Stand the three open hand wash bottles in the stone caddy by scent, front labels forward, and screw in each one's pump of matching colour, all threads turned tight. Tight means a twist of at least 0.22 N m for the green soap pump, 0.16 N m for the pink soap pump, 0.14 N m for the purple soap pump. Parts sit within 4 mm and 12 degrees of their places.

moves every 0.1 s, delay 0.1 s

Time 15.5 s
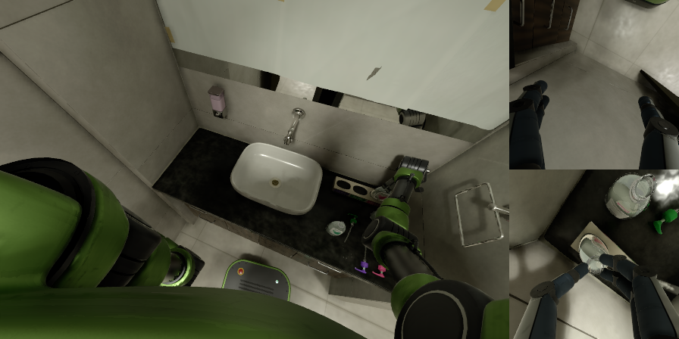C558 R662703349500600500408500460014t500484645i512516647m488515646e591637275 L361708294483598511495510401126t500575645i512426647m488426646e444657260

R499499499t500504499i500496499m500496499
R498499498t500499500i500499500m500499500
Rt500499500i500502500m500502500
R498498498t500498500i500503500m500503500
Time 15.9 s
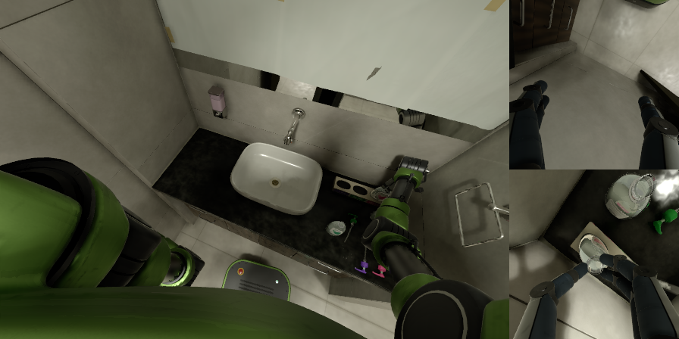C558 R662703349500600500408500460016t500483645i512517647m488515646e591637275 L361708294483598511495510401126t500575645i512426647m488426646e444657260

R498491498t500497500i500504500m500504500
R498483496t500501500i500499500m500500499
R497475489t500493500i500507500m500507500
R496472480500501500500t500496500i500504500m500504501
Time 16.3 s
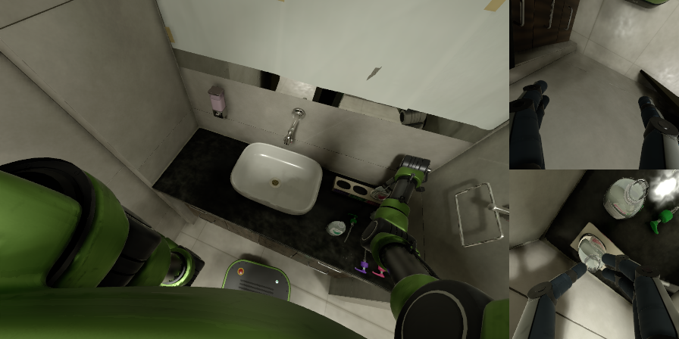C558 R661699348500600500408500460020t500481645i512519647m488518646e591638275 L361709294483598511495510401126t500575645i512426647m488426646e444656260

R494477467500503500500t500492500i500507500m500508501
R492485457500503500500t500496500i500503500m500504501
R491496451500504501500t500497500i500503500m500504500
R491504451500504501500
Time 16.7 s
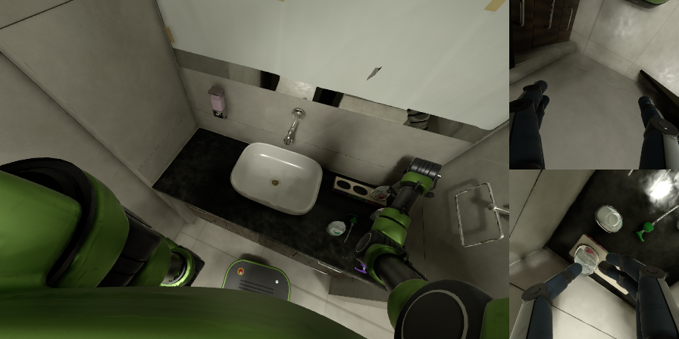C558 R659692337501600500407501463034t500474645i512525647m488525647e586643267 L361709294483598511495510401126t500575645i512426647m488426646e444656260

R492508458t500499500
R494508467500502500500
R497505480
hold
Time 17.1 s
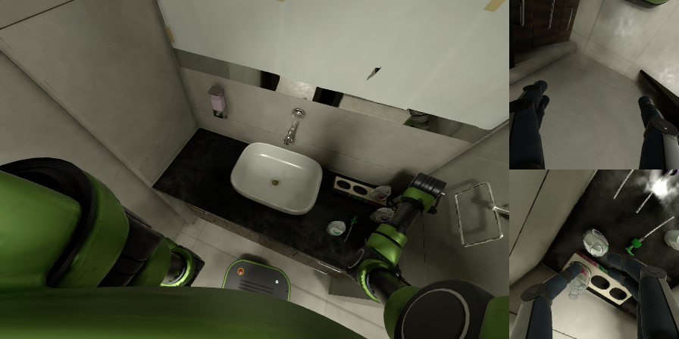C558 R657694323500600501406500466037t500473646i512527647m488527647e580649257 L361709295483598511495510401126t500575645i512426647m488426646e444657261

hold
hold
hold
hold
R500506498t500503499i500497499m500498499
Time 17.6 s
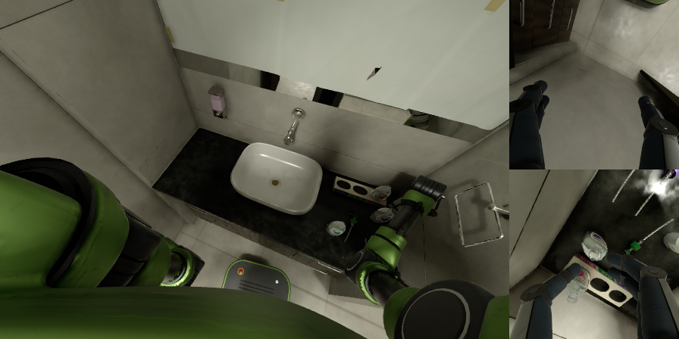C558 R657695322500600500406500466037t500473646i512527647m488527647e579650255 L361709295483598511495510401126t500575645i512426647m488426646e444657260

R500512498t500506499i500495499m500495499
R500519498t500501500i500498500m500499500
R500521499t500504499i500496499m500497499
R500520499t500500501i500499500m500500501
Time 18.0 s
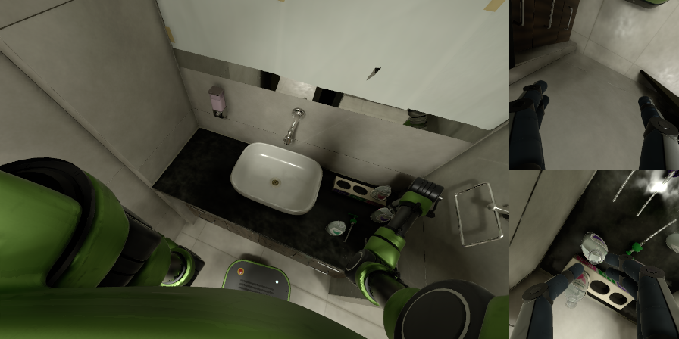C558 R657698322500600500406500466030t500476645i512523646m488524646e579650255 L361709295483598511495510401126t500575645i512426647m488426646e444657261

R500516499t500504499i500497499m500497500
R500510499t500500501i500499500m500500501
Rt500499500i500501500
Ri500502501
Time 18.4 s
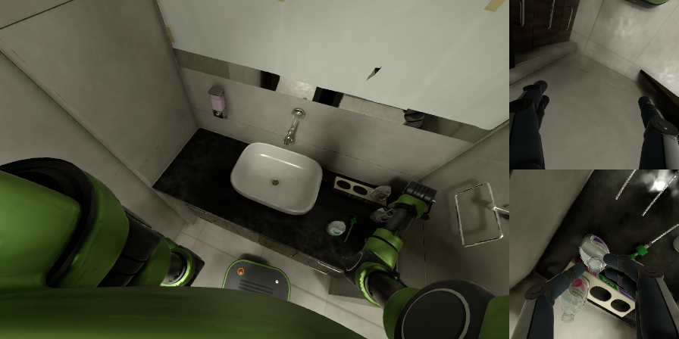C558 R657705322500600500406500466026t500478645i512521646m488522646e579650255 L361709295483598511495510401126t500575645i512426647m488426646e444657260

Rt500503500i500497501m500496500
Rm500495500
Rt500504500i500495500m500495500
Rt500504500i500494500m500495500
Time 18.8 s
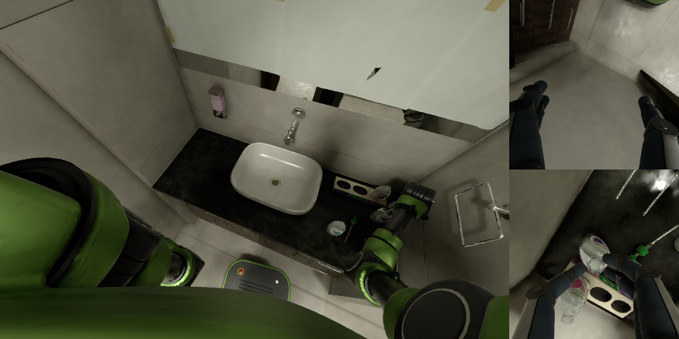C558 R657705322500600500406500466023t500480645i512520647m488520647e579650255 L361709295483598511495510401126t500575645i512426647m488426646e444657260

Rt500504501m500495500
Rt500502499i500497499m500497499
Rt500505498i500495498m500496498
Rt500508496i500493497m500494497
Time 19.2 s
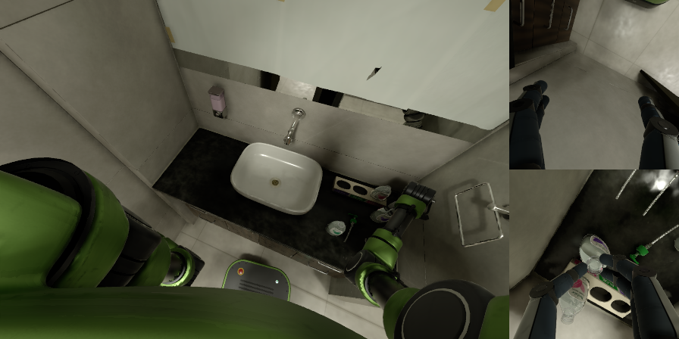C558 R657705322500600500406500466016t500482645i512516647m488516647e579650255 L361709295483598511495510401126t500575645i512426647m488426646e444657261

Rm500495498
Rm500495499
Rt500506498m500496499
Ri500495498
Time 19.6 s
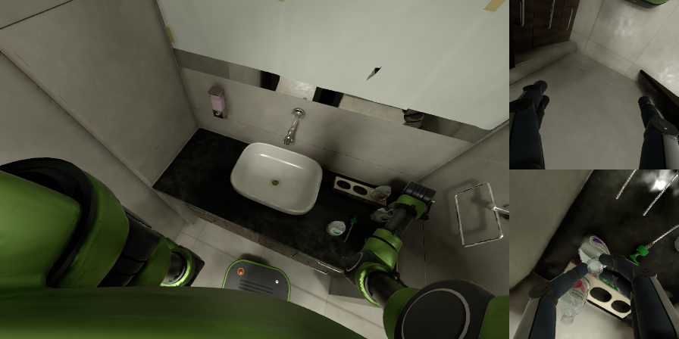C558 R657705322500600500406500466014t500484644i512515646m488515646e579650255 L361708295483598511495510401126t500575645i512426647m488426646e444657260

hold
hold
R499492499
R498485500
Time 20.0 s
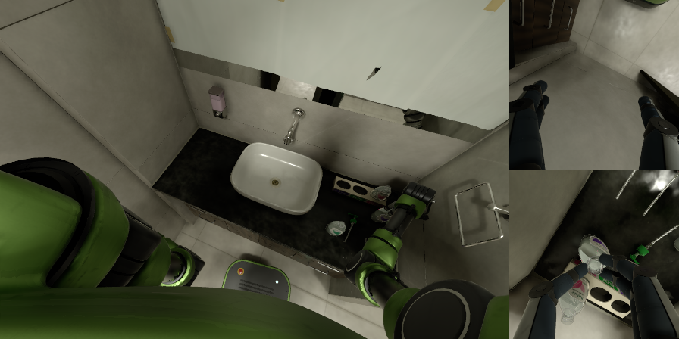C558 R657705322500600500406500466014t500484644i512516646m488515646e579650255 L361709295483598511495510401126t500575645i512426647m488426646e444657260

R495476504
R492471510
R486469519i500493498m500495498
R480472526500501500500t500507498m500494498
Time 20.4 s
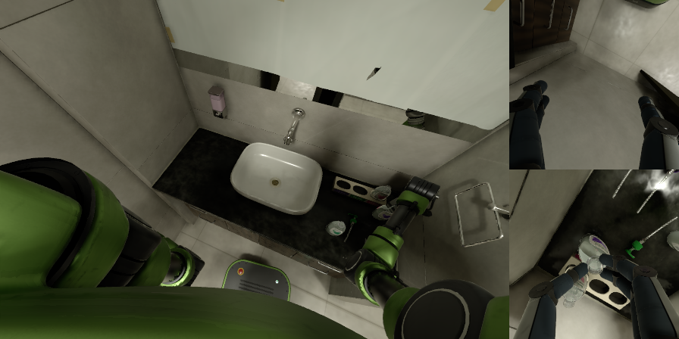C558 R655697324500600500406500466014t500484644i512516646m488515646e579650256 L361708295483598511495510401126t500575645i512426647m488426646e444657261

R474478533t500509497i500492497m500493498
R471485536
R469490539
R468495540
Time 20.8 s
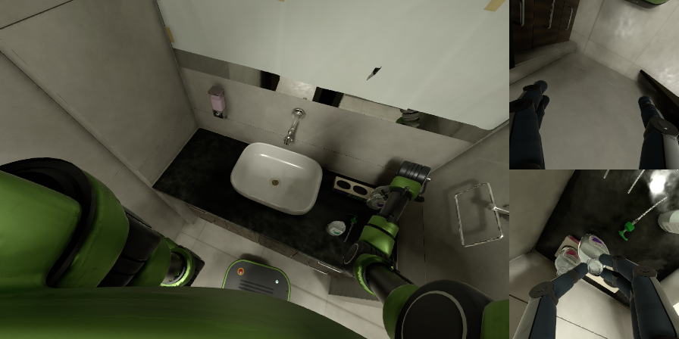C558 R646690336500600500406500467014t500484644i512515646m488514646e578649261 L361709295483598511495510401126t500575645i512426647m488426646e444657260

R468498541
R468501540
R468502539
R469504537
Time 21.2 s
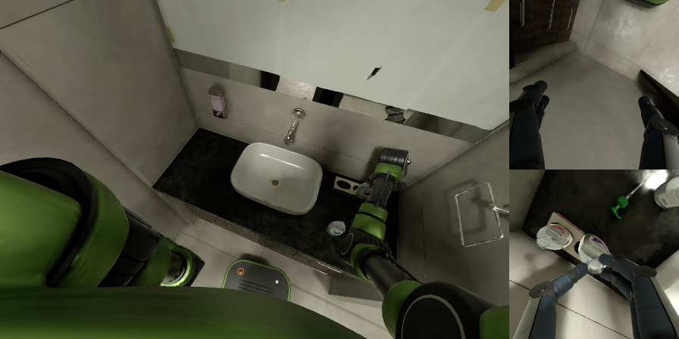C558 R635690351500600500406500467014t500484644i512515646m488514646e577646269 L361709294483598511495510401126t500575645i512426647m488426646e444657260

R471504534
R474505530
R479504524
R484503518
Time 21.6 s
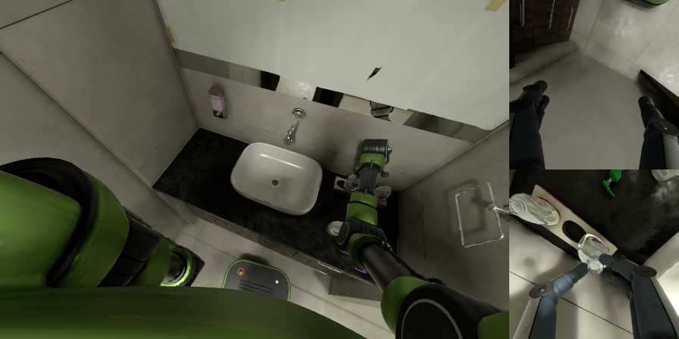C558 R625692363500600500406500467014t500484644i512515646m488514646e575642276 L361709294483598511495510401126t500575645i512426647m488426646e445656260

R491501510
hold
hold
hold
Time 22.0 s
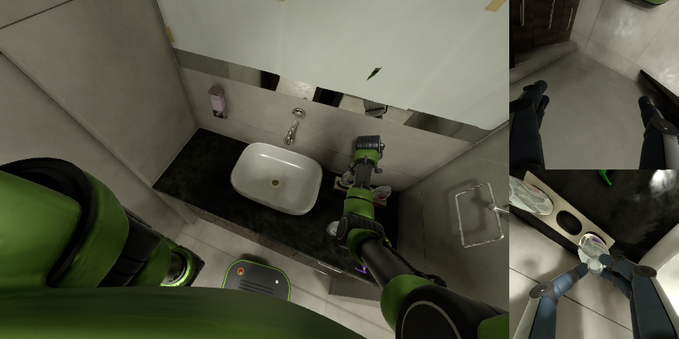C558 R622693367500600500406500467014t500484644i512515646m488514646e574640280 L361709294483598511495510401126t500575645i512426647m488426646e445656260

hold
hold
hold
R501500498
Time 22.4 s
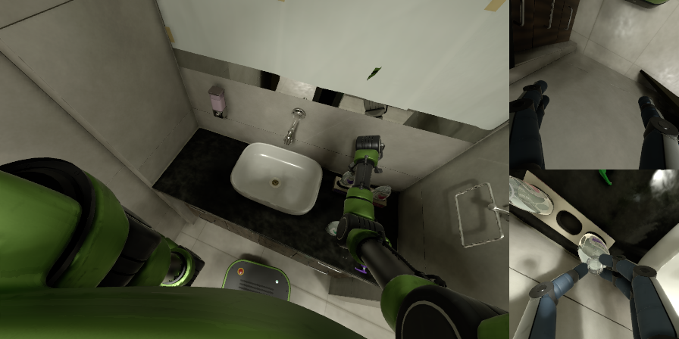C558 R622693367500600500406500467014t500484644i512515646m488514646e574640280 L361709294483598511495510401126t500575645i512426647m488426646e444656260

hold
hold
hold
R498502499500501500500
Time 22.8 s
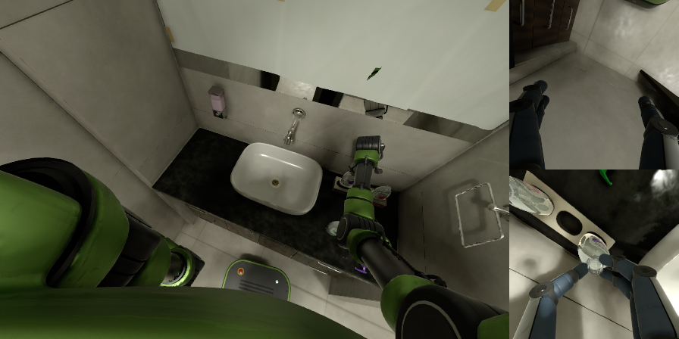C558 R623693366500600500406500467014t500484644i512515646m488514646e574640280 L361709294483598511495510401126t500575645i512426647m488426646e444656260

R497505499
R496510500
R497514499500501500500
R499516499
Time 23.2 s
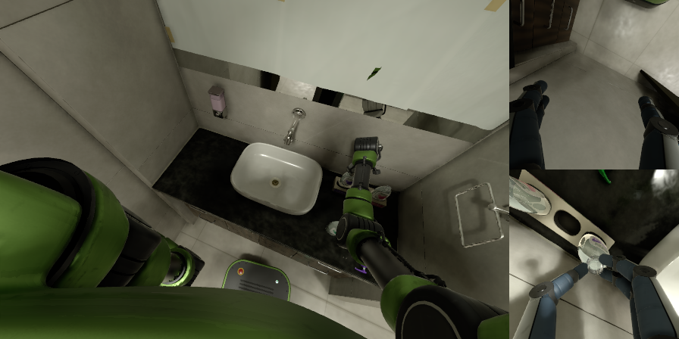C558 R622696367500600500405500468014t500484644i512515646m488514646e574640280 L361709294483598511495510401126t500575645i512426647m488426646e445657260

R501516499
R502515499
R501512498
R501507498
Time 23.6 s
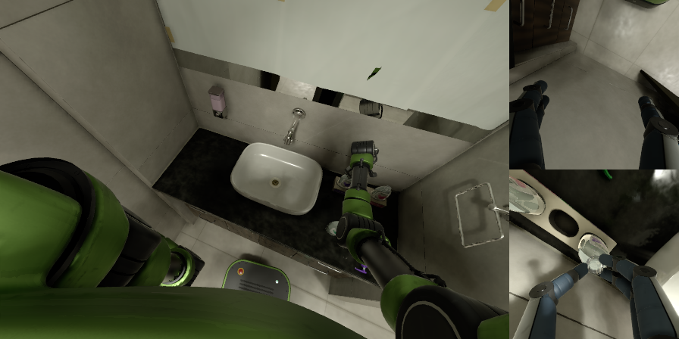C558 R622702367500600500405500468014t500484644i512515646m488514646e574640280 L361709294483598511495510401126t500575645i512426647m488426646e444656260

hold
hold
hold
R499500499t500506498i500494498m500495498
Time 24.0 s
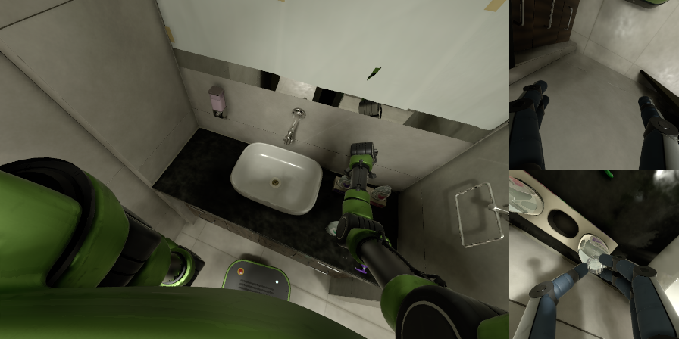C558 R622703367500600500405500468013t500484644i512515646m488514646e574640280 L361709294483598511495510401126t500575645i512426647m488426646e445657260

R498500499t500502499i500498499m500498499
R498500498t500499500i500501500m500501500
R498498498t500498500i500502500m500502500
R498492498t500497500i500503500m500504500
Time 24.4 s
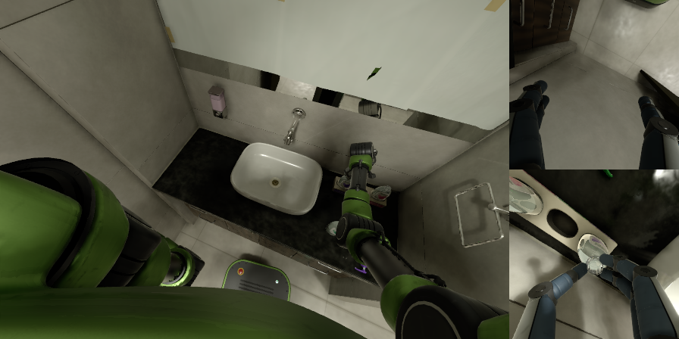C558 R622703366500600500405500468016t500483645i512516646m488515646e574640280 L361709294483598511495510401126t500575645i512426647m488426646e445656260

R498484497t500500499i500501500m500501500
R497474493t500496500i500505500m500506500
R495467486t500495500i500505500m500506500
R491465476t500491501i500509500m500510500
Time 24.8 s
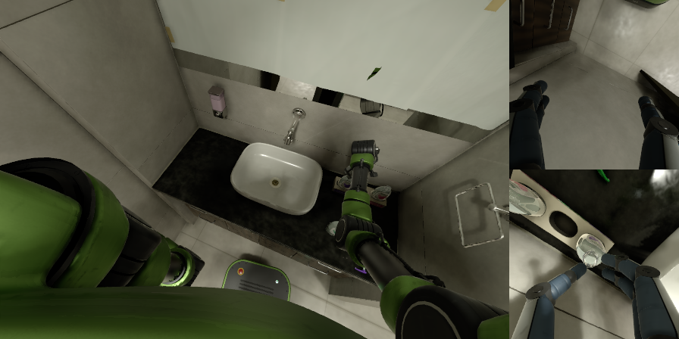C558 R621697365500600501405500468023t500480644i512520646m488519646e573641279 L361709294483598511495510401126t500575645i512426647m488426646e444656260

R487469465t500495501i500505500m500505500
R483479456499499500500t500496501i500505500m500505500
R480488449i500502500m500502500
R478497445
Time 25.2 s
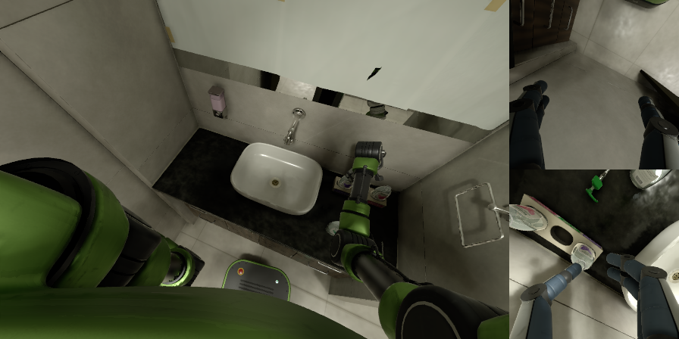C558 R616687353500600500405500468037t500473645i512527646m488527646e570647270 L361709294483598511495510401126t500575645i512426647m488426646e445657260

R478503444
R478507444
R478510444
R478511445500499500500
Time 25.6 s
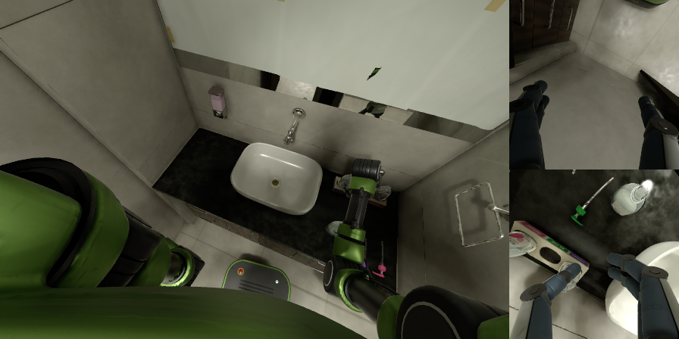C558 R608688334500600500405500468038t500472646i512527646m488527646e563654252 L361709295483598511495510401126t500575645i512426647m488426646e445657260

R478512446t500501500
R479512449t500501500i500499500m500499500
R481511453t500501500
R485509462t500499500
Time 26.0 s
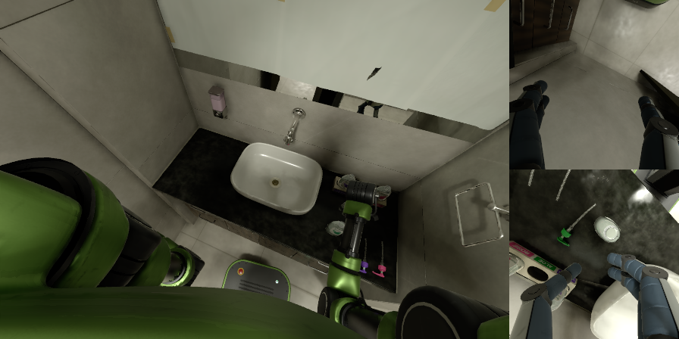C558 R600693316501600501406501467037t500473646i512527646m488527646e556657233 L361709295483598511495510401126t500575645i512426647m488426646e445657261

R489507471t500499500
R494504483
hold
hold
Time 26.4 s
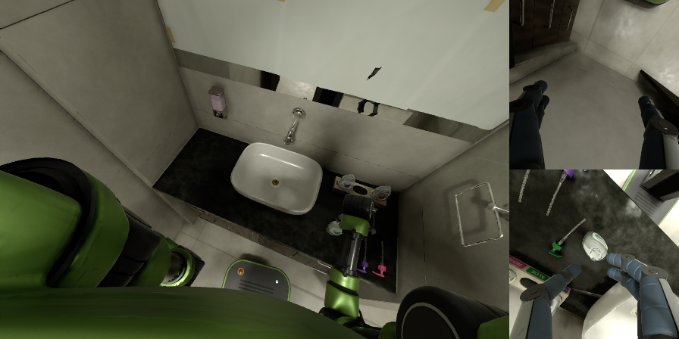C558 R596695307501600500406501467037t500472646i512526646m488527646e551656221 L361709295483598511495510401126t500575645i512426647m488426646e445657261

hold
hold
hold
R500504498t500502500i500499500m500499500
R500509498t500506498i500496499m500497499
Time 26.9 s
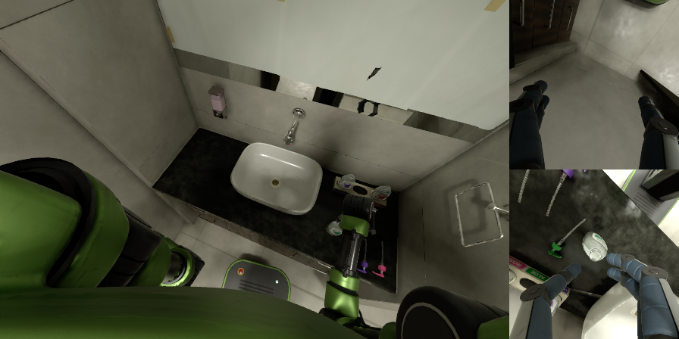C558 R596695307500600500406500467037t500472646i512526646m488527646e551656221 L361709295483598511495510401126t500575645i512426647m488426646e445657261

R500515498t500502500i500499500m500499500
R500517499t500504499i500497500m500497500
R501518499t500499500i500500501m500500501
R500517499t500504500i500497500m500497500
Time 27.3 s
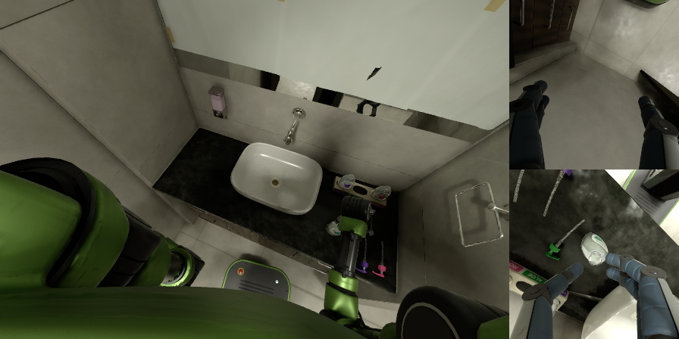C558 R596699307500600500406500467032t500476645i512524646m488525646e551656220 L361709295483598511495510401126t500575645i512426647m488426646e445657261

R501514499t500500501i500499500m500499500
R500511499t500504499i500496499m500497499
Rt500498500i500501500m500500501
R500503499i500501500
